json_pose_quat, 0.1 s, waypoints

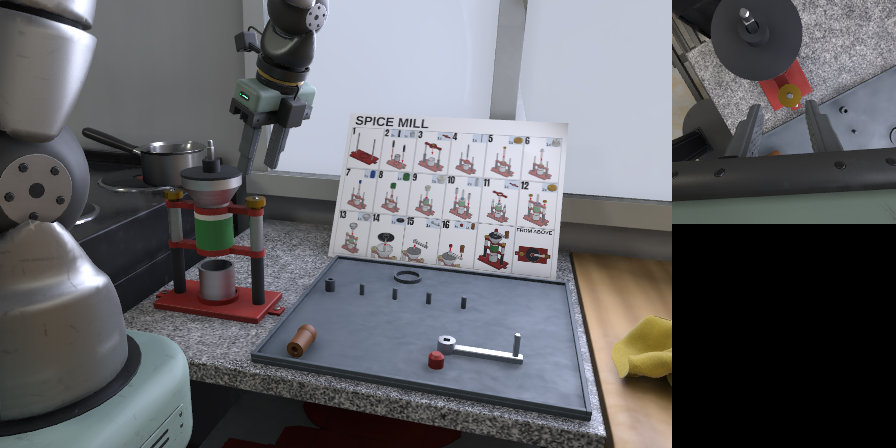R 477 -6 242, 15 34 -93, 92 -40 0, 41. Camera -289 -352 414, 91 27 -30, 29 -96 1
{"arm": {"position": [0.477, -0.006, 0.242], "rotation": [0.102, -0.822, -0.539, -0.156], "gripper": 0.041}}

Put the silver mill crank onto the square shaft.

{"arm": {"position": [0.472, -0.031, 0.228], "rotation": [0.095, -0.813, -0.557, -0.138]}}
